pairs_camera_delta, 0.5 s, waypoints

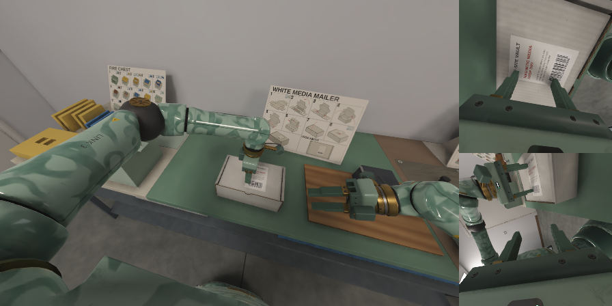R 234 128 419, -86 14 49, 44 70 56, 60. L 79 76 595, 1 68 73, -28 71 -65, 66. Base. Head 14 46. Camera 1424, 0 -70 -72

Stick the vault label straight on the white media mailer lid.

R: position x=+1 y=+0 z=+2 rotation rx=-0.2 ry=-0.2 rz=-0.1 | L: position x=+23 y=+2 z=-9 rotation rx=-0.4 ry=-0.1 rz=+0.1 grip=-1 | base forward=+0 left=+0 turn_left=+0.0 | head pan=-0.1 tilt=+0.1
